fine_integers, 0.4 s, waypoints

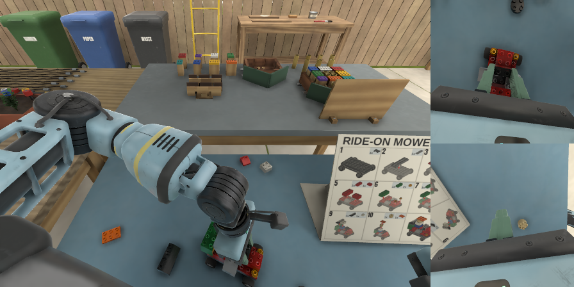R 359 -281 862, 0 -1 -100, -98 -20 0, 0. L 362 13 821, -2 -30 -96, -100 8 0, 31. Base. Head 20 43. Camera 198 28 1298, 69 25 -68, 34 -94 0
35931,-28080,86207,24281,-19816,116,0,36216,1262,82082,19739,-21339,3013,3051,0,0,0,3463,7508

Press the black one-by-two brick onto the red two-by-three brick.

35938,-28072,86195,24280,-19815,113,82,36123,1197,81882,19754,-21339,3033,25,4,7,2,3463,7508
